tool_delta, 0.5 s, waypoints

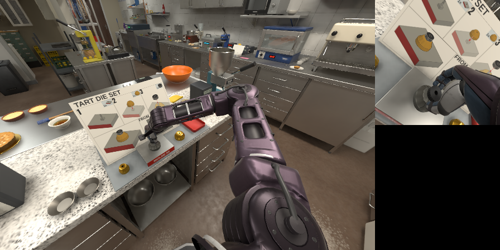R -161 443 407, 1 100 0, -64 1 77, 33, tips 12 16 105, 20 62 105, 5 62 105, -8 34 53, -18 32 48. Base. Head -43 41. Camera 534, 0 65 76, 100 0 0

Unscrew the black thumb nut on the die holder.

R499501500500500627491t500505500i500496500m501495500r500500502l500500500 B500500500 E502500
